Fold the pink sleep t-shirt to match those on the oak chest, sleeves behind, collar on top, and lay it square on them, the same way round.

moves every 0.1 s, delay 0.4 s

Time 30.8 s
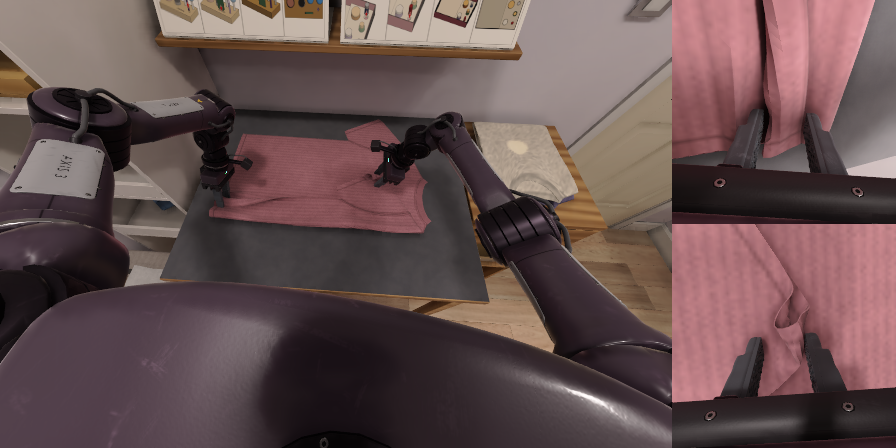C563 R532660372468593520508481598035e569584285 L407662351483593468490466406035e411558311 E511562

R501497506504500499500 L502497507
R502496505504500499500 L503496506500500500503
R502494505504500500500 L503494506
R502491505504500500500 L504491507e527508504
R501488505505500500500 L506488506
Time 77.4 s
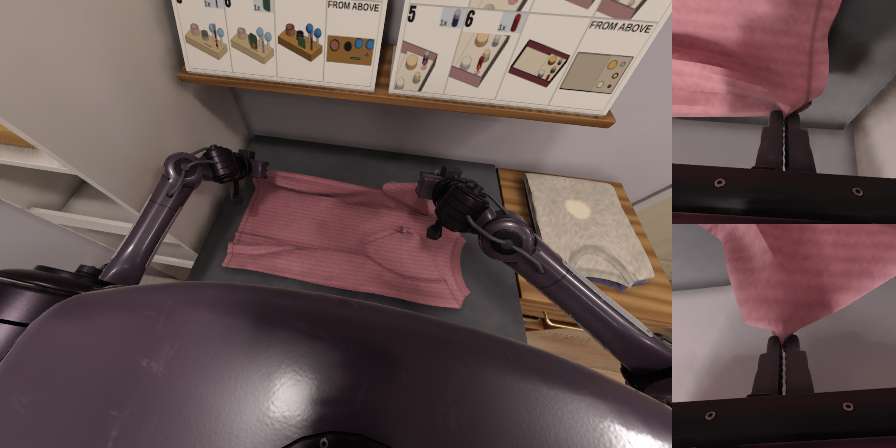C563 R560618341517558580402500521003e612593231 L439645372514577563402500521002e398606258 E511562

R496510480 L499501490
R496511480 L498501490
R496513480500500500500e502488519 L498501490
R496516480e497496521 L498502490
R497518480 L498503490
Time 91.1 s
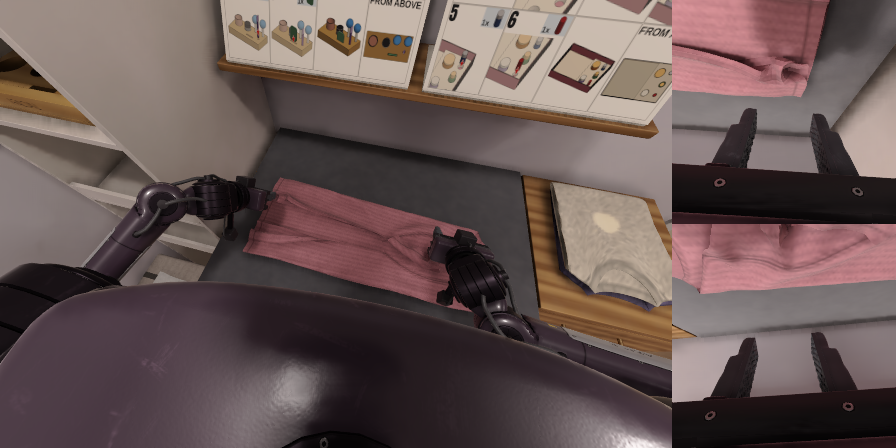C562 R569632309523564573405500530046e624573222 L450638345519577561405500531046e387598244 E511562

R522499494500504500500 L530499512500505500500 B489508522
R524500493500504500500 L532499512500505500500 B489508523
R524500493500505500500 L532499512500505500500 B489508523
R524499492500505500500 L533499512500505500500e526511522 B489508523
R525500492500505500500 L534499512500505500500e526510521 B489509524
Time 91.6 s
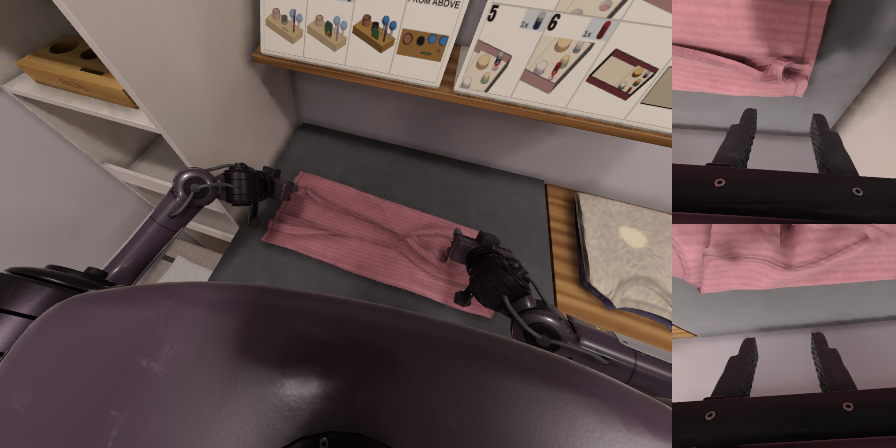C562 R581632307529564571407500538046e626561215 L466638352524577559408500538046e395604257 E511562

R525500491500505500500 L534499510500505499500e524507520 B489509525
R524499491500505500500 L533499510500505499500e523505520 B489508524
R524499491500504500500 L534499509500505500500e524504520 B488508524
R525500490500504500500 L535499508500505500500e523502519 B488508524
R524500489500505500500 L534499508500504500500e522501518 B489508524
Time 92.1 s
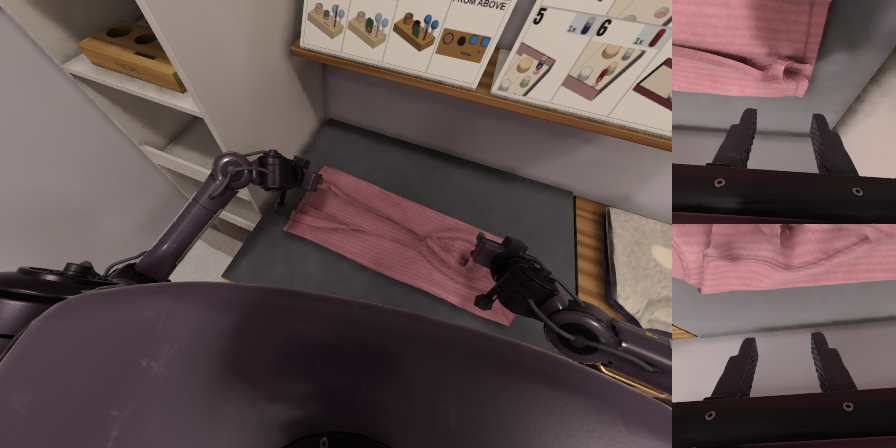C562 R595633303536564568411500547046e627550209 L484638359530577557412500547046e408610269 E511562

R522499489500505500500 L532499507501504500500e522500517 B489508523
R521499490500505500500 L532499507500505499500 B489508522
R520499490500505500500 L531499506500505499500 B490508522
R520499489500504499500 L531499504500504500500 B490508522
R520500489500504499500 L529499504500504500500 B490507521
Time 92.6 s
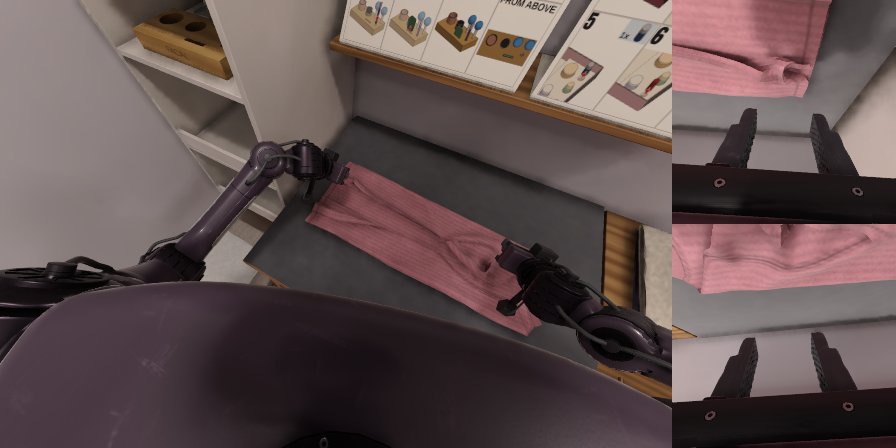C562 R608633298541564565415499553046e626542204 L502638364534577554416500554046e419611279 E511562

R518500489500504500500 L528498503501504500500 B491507519
R517499490500504500500 L527498503501504500500 B491506518
R516499491500503500500 L525499503500503499500e519496508 B492506517
R514499491500503500500 L523499501500503499500e518497506 B492506517
R513499491500503500500 L521499501500503500500 B493505515
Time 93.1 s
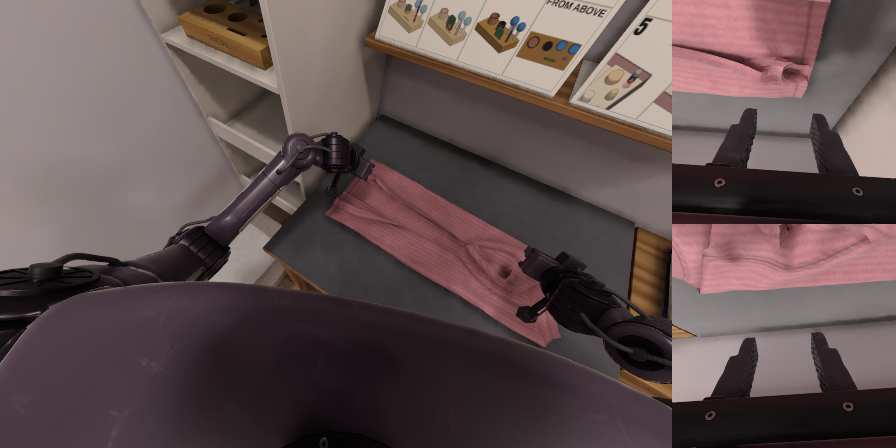C562 R619633293546564561420500560046e624535201 L519638367539577551420500561046e431609287 E511562

R511499492500503500500 L518499501500503500500 B494505514
R511499492500503500500 L518499500500503499500 B494504512
R509499493 L515499501 B495504511
R507499493500502499500 L512498500500502500500 B496503509
R506499495 L510499499 B496503508
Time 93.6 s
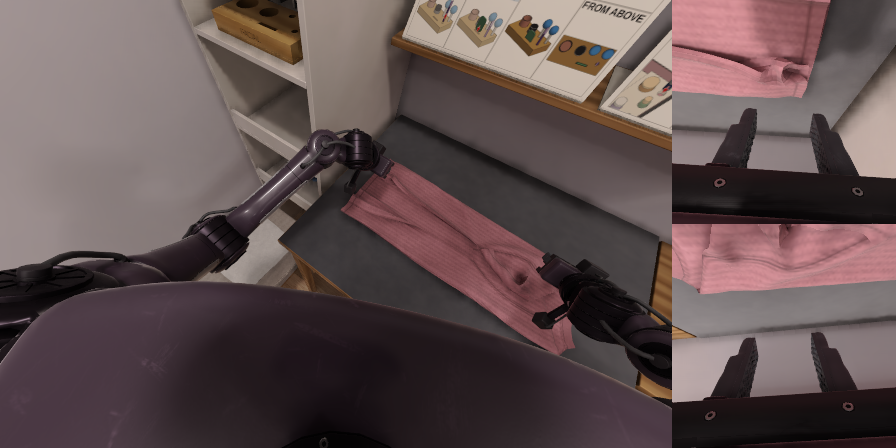C562 R629633288550565558424500566046e622530199 L534638368542577548425500566046e440606292 E511562

R504499496500501500500 L508500500501501500500 B497502506
R503499496 L505499499 B498502504
L503499499500501500500 B499501503
R500499499
hold
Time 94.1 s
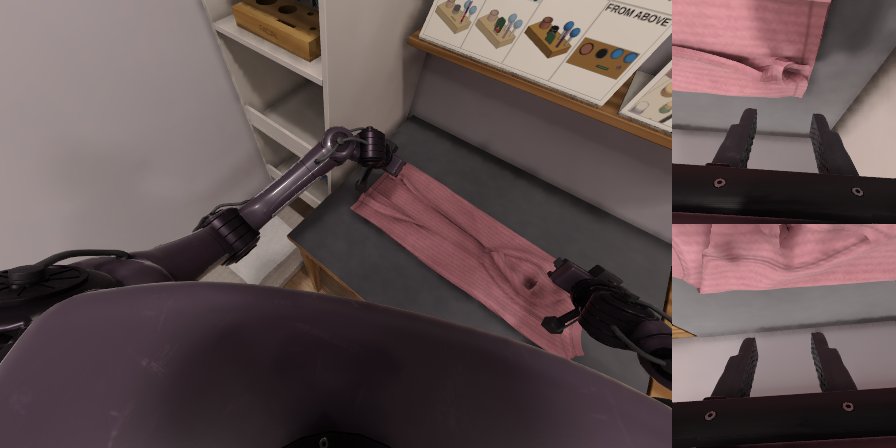C562 R633633285552564556427500568046e621528199 L541638369544577547427500568046e445604294 E511562

R500499499
hold
hold
hold
R501503503498500502495
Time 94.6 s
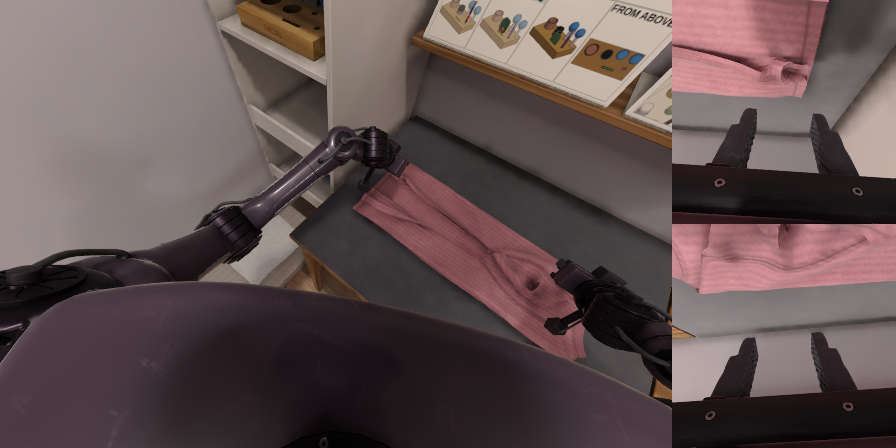C562 R634633285552564556427500568046e621528198 L542638369544577547428500569046e446604294 E511562

R505507506495500505486
R508511508491500508500
R509515509488500510476
R509517509487500512500
R508518506487500513482
R505518503487501512500
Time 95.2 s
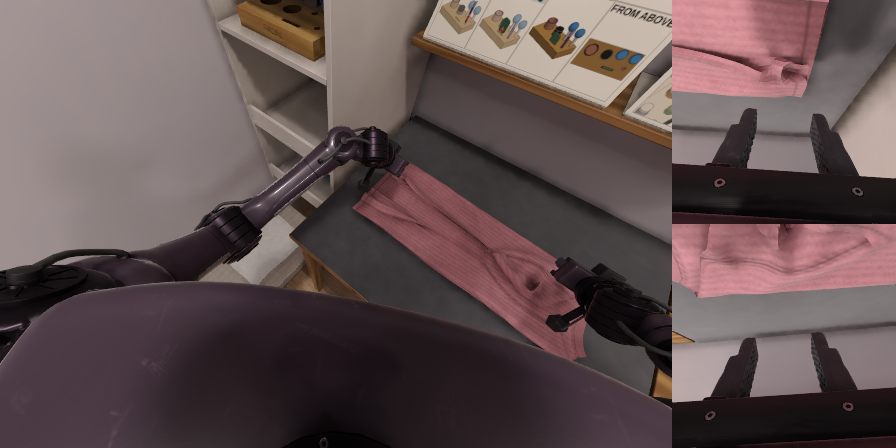C562 R636635287549570553427500568046e622530199 L542638369544577547427500569046e446604294 E511562

R502519501486501512495
R499519499486500512500
R498519498486500512500
R497519497487500512500
R496519496489500510500
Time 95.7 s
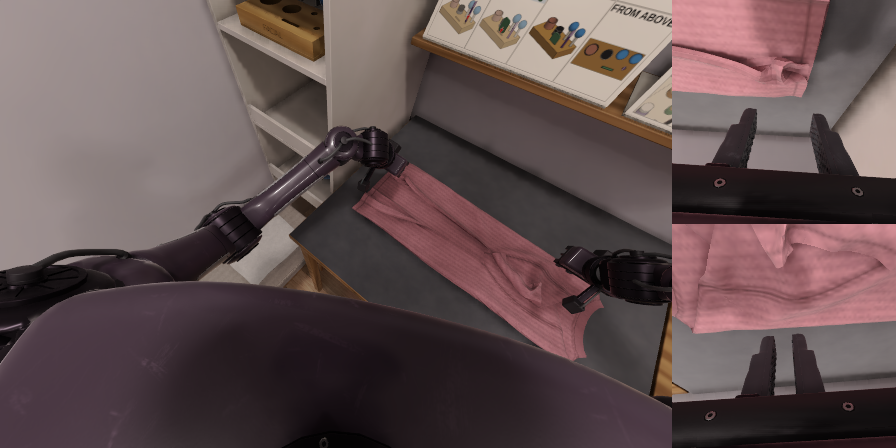C562 R640645291531589533427500568008e625543206 L542638369544577547428500569046e445604294 E511562

R492518492493500506500
R489514489498500502503
R488508487500500500503
R488502488500500499503
R488499488500500499503
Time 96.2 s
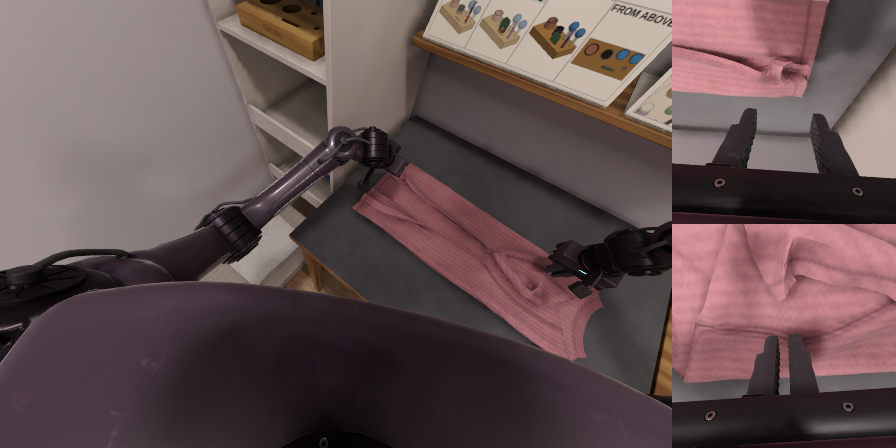C563 R639657290510599511427500568008e627555215 L542638369544577547428500569046e445604294 E511562

R487499488500500500496
R487500488
R488500489
R488499488
R487499488
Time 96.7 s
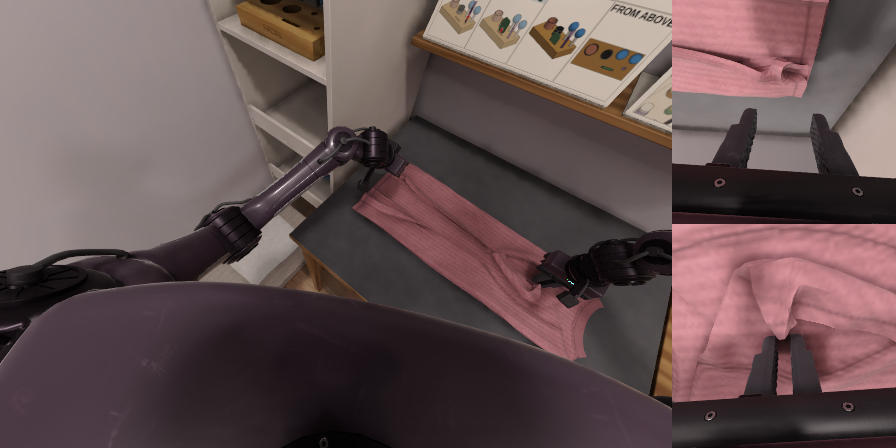C562 R633660284510599510427500568011e627553213 L542638369544577547427500569046e445604294 E511562

R487499488
R488499488
R488500488
R487500488
R487499488
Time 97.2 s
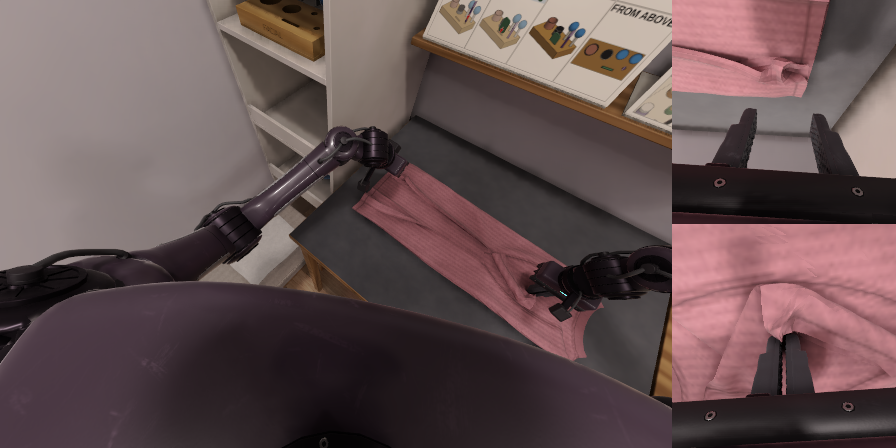C562 R626660278510599510427500568003e626548209 L542638369544577547428500569046e445604294 E511562

R488499488
R488499489
R487500488
R488500488
R487499488
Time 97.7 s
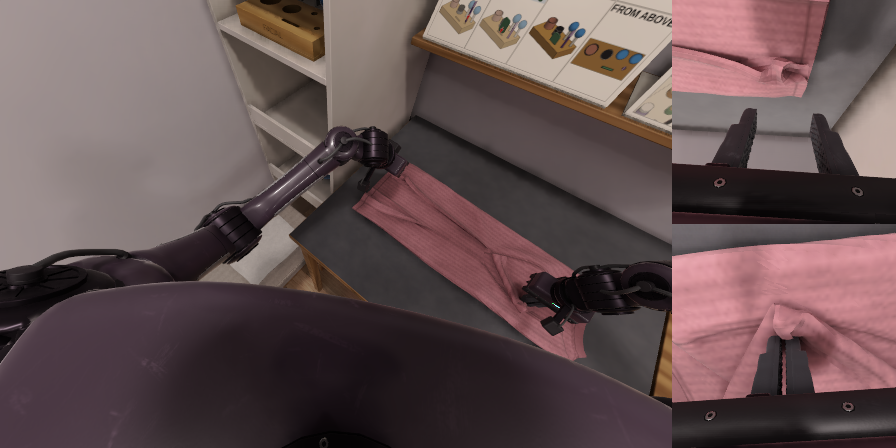C562 R621660272510599510427500569003e626545207 L542638369544577547428500569046e445604294 E511562

R487499488
R488499488
R491494491
R493487495500500500511
R493479500
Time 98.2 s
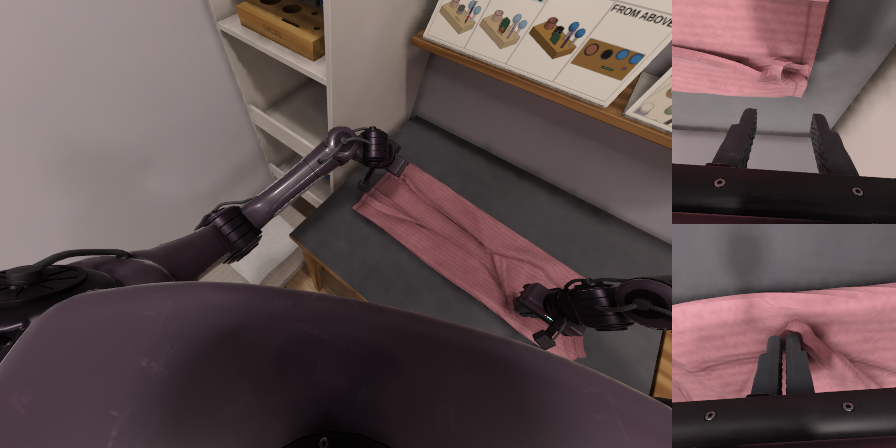C562 R614660266509599510427500568003e625541205 L542638369544577547428500569046e445604294 E511562

R491474506500500500527
R491472513
R491473518
R494483513
hold
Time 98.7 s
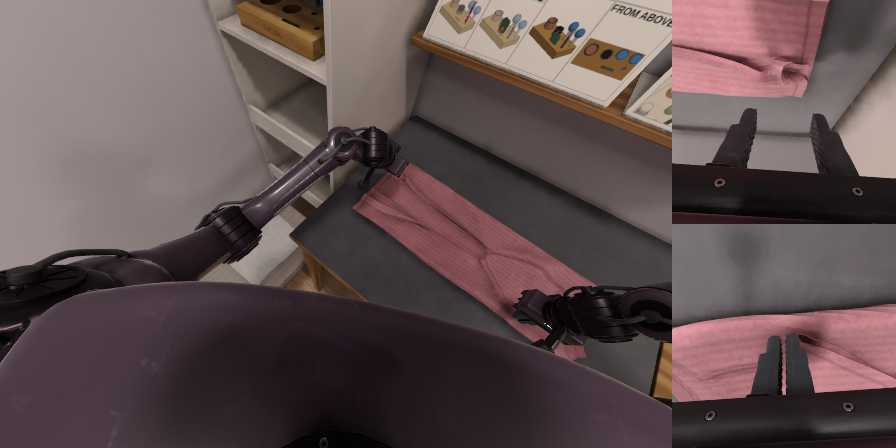C562 R609655263510599510427500569003e624537203 L542638369544577547428500569046e445604294 E511562

hold
hold
hold
hold
hold
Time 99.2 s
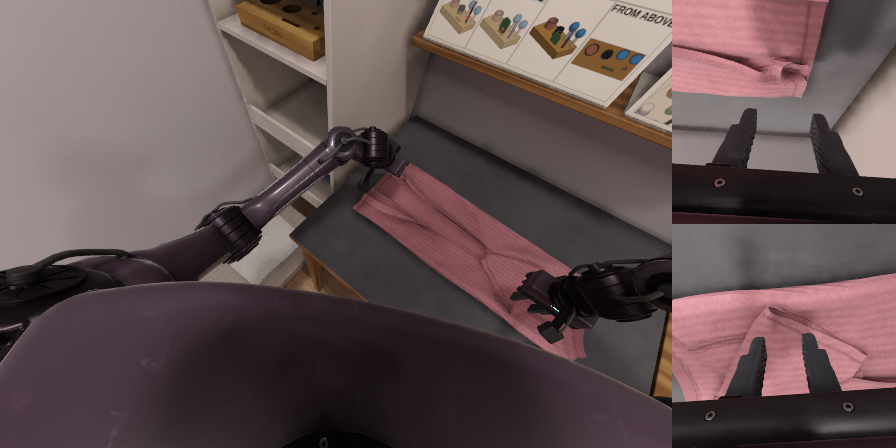C563 R606645269509599510427500569030e624537203 L542638369544577547427500569046e446604294 E511562

hold
R498499500
hold
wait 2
R498498503 L498499497499498499500
R497497507501500499500 L497500495498495499500
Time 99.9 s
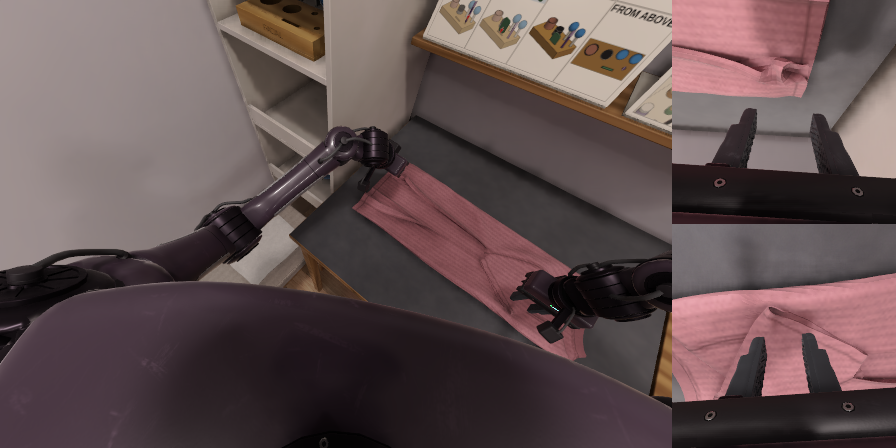C562 R606645269509599510427500569030e625538203 L542638369544577547428500569046e446604294 E511562

R497496512 L497501493496493499500
R497496516502500499500 L496502492495491498500
R496495520502500498500 L495503490494488497500
R496494522502500498503 L494504488493485497497
R495494525502500498500 L494503488492485497500
R495495526502500498500 L494503488491484497500
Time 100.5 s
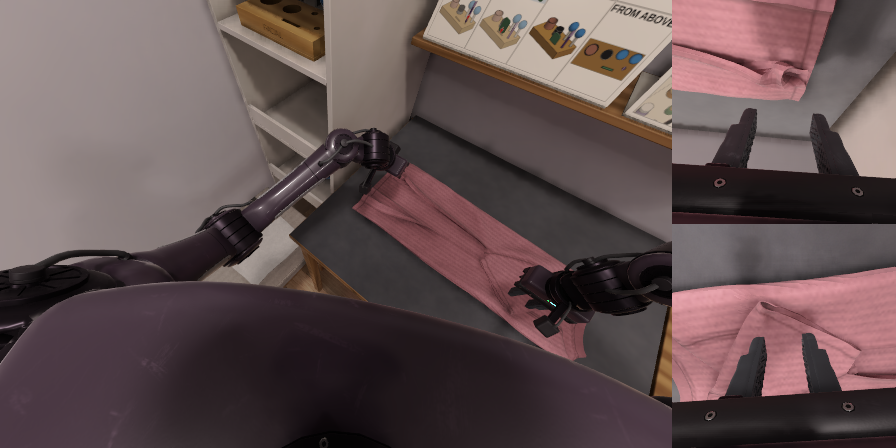C562 R606644274510599511427500569030e626542206 L541638367541578547422504563046e446606292 E511562

R495495526502500498500 L493503488492484497500
R494495525502500498500 L494504488492484496500
R493495525502500497500 L493504488492484496500
R493496525502500497503e497520526 L494503488492485497500
R494497525502500498500e497513525 L494503489492485497500
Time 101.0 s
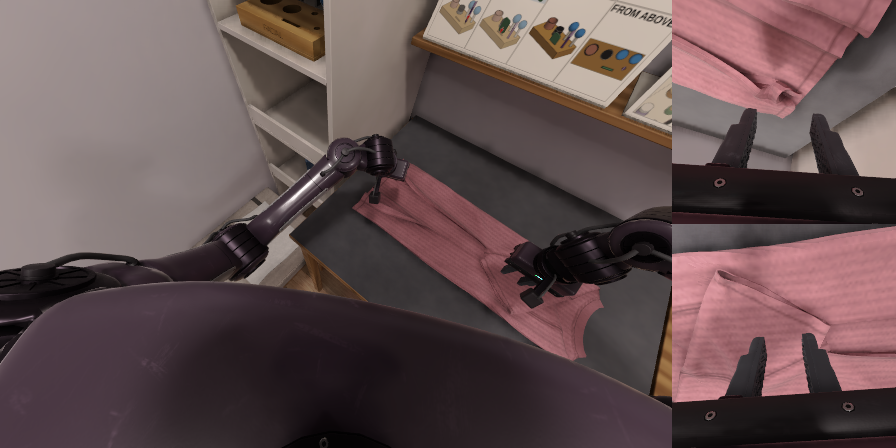C562 R604642287513598515427500568033e627554215 L538641361533583545408517537044e450610285 E511562

R494496525502500498500e496510526 L494503489492484497500
R493496525502500498500e497508524 L494502490492484497500
R492497525503500498500e495506525 L494503490491485497500
R492497524503500498500e494504525 L494503491491485496500
R492497524502500498503e494503525 L494503491492484496500
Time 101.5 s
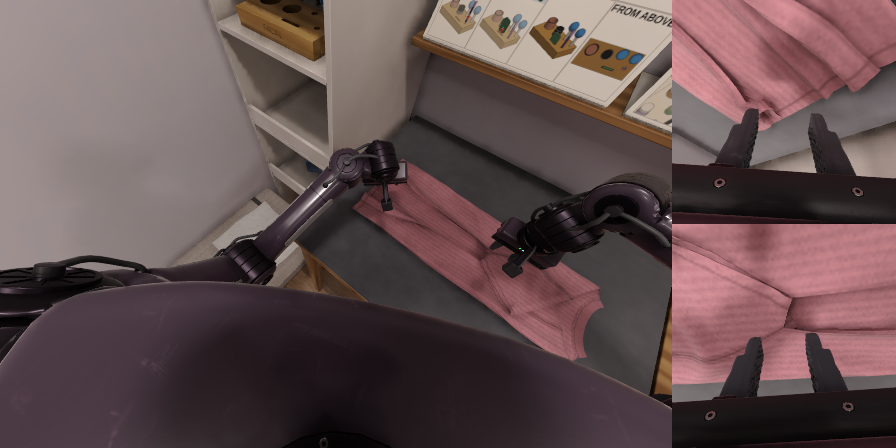C562 R601640301517597518427500568036e625563228 L535643355526588541404526505043e453614278 E511562

R491497524502500498500e493501526 L494502491492484497500
R492498522502500498500e494499523 L495502492492485498500
R495498513e496499514 L497501495496491498500
R498498504501500499500 L498500498499497499500e501497505
Le502495509
